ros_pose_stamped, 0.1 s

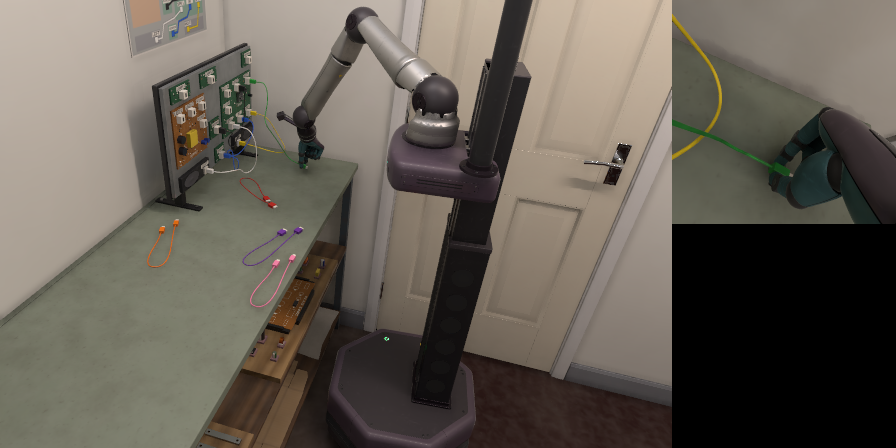R 475 -369 872, 18 8 -98, -29 -95 -13, 1, tips 15 34 124, 17 54 125, 6 46 63, -10 43 56, -22 42 51. Base. Camera 120 1258 1667, 11 -84 -53, -98 -17 7
pose: {position: {x: 0.4747, y: -0.3686, z: 0.8715}, orientation: {x: -0.984, y: 0.151, z: -0.082, w: 0.054}}
gripper: {position: 0.0006}
thumb: {thumb_x: 0.0151, thumb_y: 0.0344, thumb_z: 0.1240}
index: {index_x: 0.0166, index_y: 0.0544, index_z: 0.1253}
middle: {middle_x: 0.0063, middle_y: 0.0456, middle_z: 0.0626}
ring: {ring_x: -0.0101, ring_y: 0.0432, ring_z: 0.0558}
little: {little_x: -0.0218, little_y: 0.0416, little_z: 0.0507}
base: {forward: 0.0000, left: 0.0000, turn_left: 0.000}

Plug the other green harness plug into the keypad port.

pose: {position: {x: 0.4614, y: -0.3742, z: 0.8691}, orientation: {x: -0.996, y: 0.054, z: -0.044, w: 0.059}}
gripper: {position: 0.0003}
thumb: {thumb_x: 0.0167, thumb_y: 0.0459, thumb_z: 0.1206}
index: {index_x: 0.0183, index_y: 0.0434, index_z: 0.1211}
middle: {middle_x: 0.0063, middle_y: 0.0448, middle_z: 0.0632}
ring: {ring_x: -0.0102, ring_y: 0.0434, ring_z: 0.0557}
little: {little_x: -0.0212, little_y: 0.0412, little_z: 0.0510}
